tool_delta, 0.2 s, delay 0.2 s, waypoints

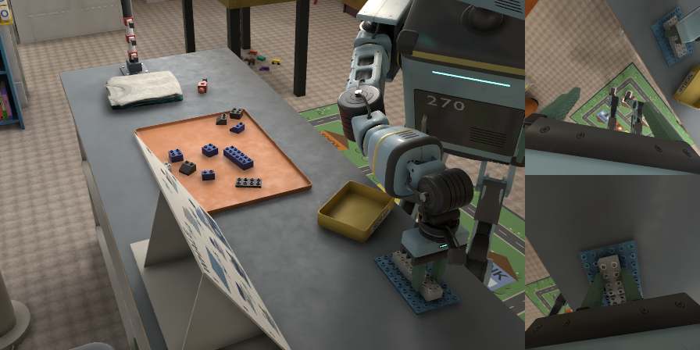R 313 752 780, 1 100 0, -94 1 -35, 30. L 541 545 874, 0 100 0, -89 0 46, 110. Base. Camera 780, 0 55 84, 100 0 0

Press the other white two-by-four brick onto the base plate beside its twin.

R500500513500500501470 L500500500 B500500500
